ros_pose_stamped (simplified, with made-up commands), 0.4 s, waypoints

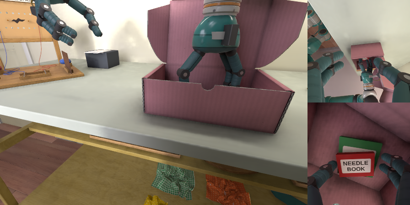R 504 2 815, 0 0 -100, 51 -86 0, 86, tips 0 -52 145, 12 52 147, -12 49 147. L 482 283 937, -1 -64 -77, 98 -14 10, 59, tips 0 39 146, 12 -38 147, -12 -38 147. Base. Head 17 25. Camera 183 27 935, 86 26 -43, 29 -96 0
right_pose: {position: {x: 0.5045, y: 0.0019, z: 0.8148}, orientation: {x: 0.965, y: 0.262, z: -0.002, w: 0.001}}
right_gripper: {position: 0.0859}
right_thumb: {thumb_x: 0.0000, thumb_y: -0.0522, thumb_z: 0.1454}
right_index: {index_x: 0.0115, index_y: 0.0523, index_z: 0.1467}
right_middle: {middle_x: -0.0115, middle_y: 0.0493, middle_z: 0.1468}
left_pose: {position: {x: 0.4825, y: 0.2828, z: 0.9365}, orientation: {x: 0.722, y: 0.602, z: -0.223, w: 0.258}}
left_gripper: {position: 0.0594}
left_thumb: {thumb_x: 0.0000, thumb_y: 0.0387, thumb_z: 0.1459}
left_index: {index_x: 0.0115, index_y: -0.0375, index_z: 0.1465}
left_middle: {middle_x: -0.0115, middle_y: -0.0380, middle_z: 0.1465}
base: {forward: 0.0000, left: 0.0000, turn_left: 0.000}
head: {pan: 0.296, tilt: 0.445}

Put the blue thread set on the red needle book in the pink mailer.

right_pose: {position: {x: 0.5018, y: 0.0022, z: 0.8241}, orientation: {x: 0.965, y: 0.262, z: -0.002, w: 0.000}}
right_gripper: {position: 0.0831}
right_thumb: {thumb_x: 0.0000, thumb_y: -0.0508, thumb_z: 0.1454}
right_index: {index_x: 0.0115, index_y: 0.0492, index_z: 0.1467}
right_middle: {middle_x: -0.0115, middle_y: 0.0505, middle_z: 0.1466}
left_pose: {position: {x: 0.4824, y: 0.2828, z: 0.9366}, orientation: {x: 0.722, y: 0.603, z: -0.223, w: 0.258}}
left_gripper: {position: 0.0597}
left_thumb: {thumb_x: 0.0000, thumb_y: 0.0384, thumb_z: 0.1452}
left_index: {index_x: 0.0115, index_y: -0.0379, index_z: 0.1465}
left_middle: {middle_x: -0.0115, middle_y: -0.0384, middle_z: 0.1466}
head: {pan: 0.294, tilt: 0.445}
